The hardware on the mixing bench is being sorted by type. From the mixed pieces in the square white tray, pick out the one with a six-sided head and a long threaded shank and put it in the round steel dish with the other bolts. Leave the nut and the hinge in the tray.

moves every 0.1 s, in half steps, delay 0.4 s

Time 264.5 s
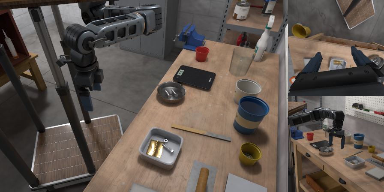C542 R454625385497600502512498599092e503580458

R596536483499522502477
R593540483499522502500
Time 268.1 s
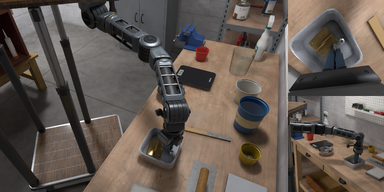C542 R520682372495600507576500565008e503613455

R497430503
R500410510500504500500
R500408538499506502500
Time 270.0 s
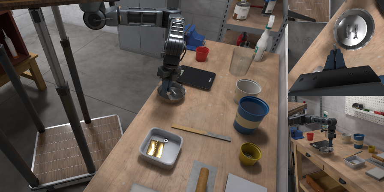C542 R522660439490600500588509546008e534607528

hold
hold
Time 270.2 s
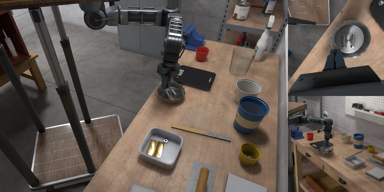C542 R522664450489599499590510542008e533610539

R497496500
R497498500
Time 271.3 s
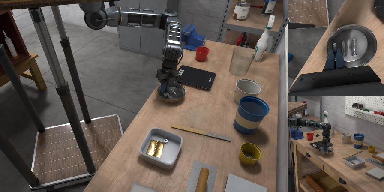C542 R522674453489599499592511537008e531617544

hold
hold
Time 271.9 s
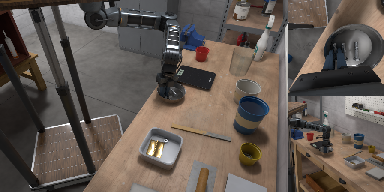C542 R522681453489599499593511536012e531620544

hold
R498498499
hold
R498498499
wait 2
R499488502
R500478500
R500462500
R500446500500500500512
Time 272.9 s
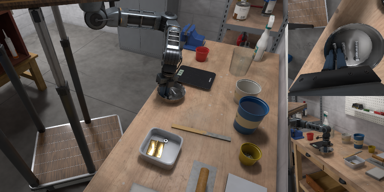C542 R522681453489599499593511536012e531620543

R503426500e504464498
R504416501500500500540e504458498
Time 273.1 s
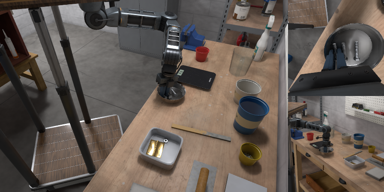C542 R522680453489599499593511536012e531619543

R504418501500500500540e503458503
R504430501500500500540e503464497
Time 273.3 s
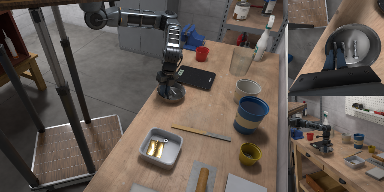C542 R522677453489599499593511536012e531617543

R504448501500500500540
R501468498500500500540
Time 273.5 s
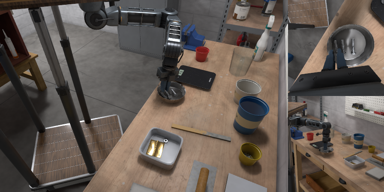C542 R522672453489599499593511536012e532614543

R500482500500500500540
R497492500500500500540
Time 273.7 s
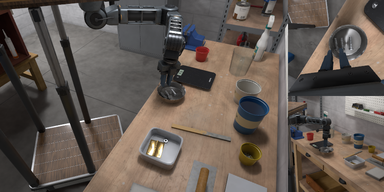C542 R523663453489599499593511536023e532609544

hold
hold
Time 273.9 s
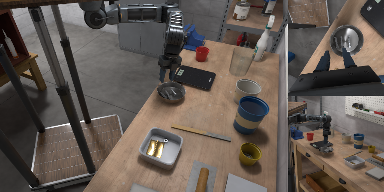C542 R524655453489599499593511536045e532606543

hold
hold
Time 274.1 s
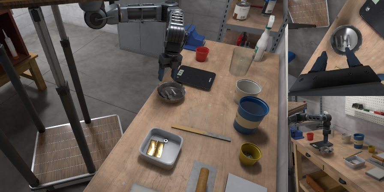C542 R524654453489599499593511536059e532605543

hold
hold
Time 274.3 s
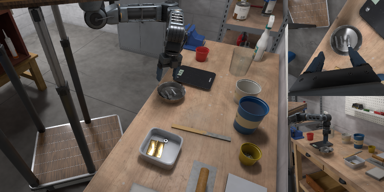C542 R524653453489599499593511536081e532605543

hold
hold
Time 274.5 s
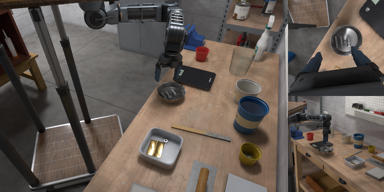C542 R524653453489599499593511536094e532605543

hold
hold
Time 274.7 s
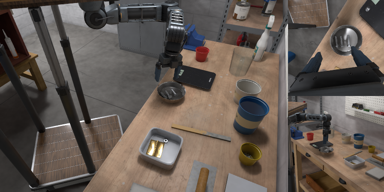C542 R524653453489599499593511536094e532605543

hold
hold
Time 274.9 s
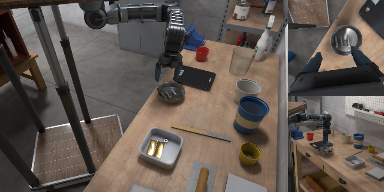C542 R524653453489599499593511536094e532605543

hold
hold
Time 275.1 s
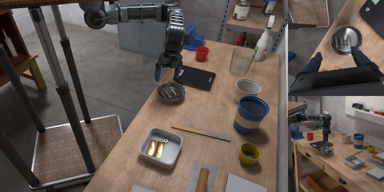C542 R524653453489599499593511536094e532605543

hold
hold
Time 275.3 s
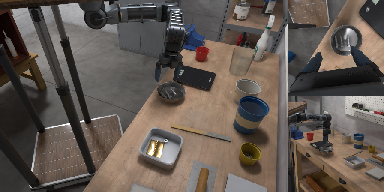C542 R524653453489599499593511536094e532605543

done
